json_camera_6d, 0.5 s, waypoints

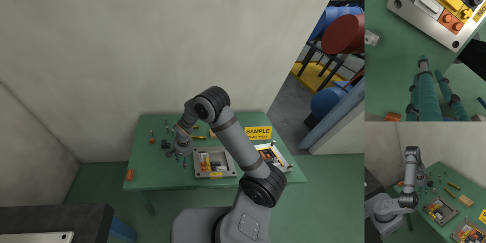R 6 237 859, 0 70 72, 97 16 -17, 43. Base. Camera 1696, 0 -70 -72
{"arm": {"position": [0.006, 0.237, 0.859], "rotation": [0.234, -0.697, 0.678, 0.972, 0.165, -0.166], "gripper": 0.043}, "base": [0.000, 0.000, 0.000]}

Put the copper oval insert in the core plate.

{"arm": {"position": [-0.189, 0.255, 0.845], "rotation": [0.005, -0.720, 0.694, 1.000, 0.001, -0.006], "gripper": 0.043}, "base": [0.000, 0.000, 0.000]}
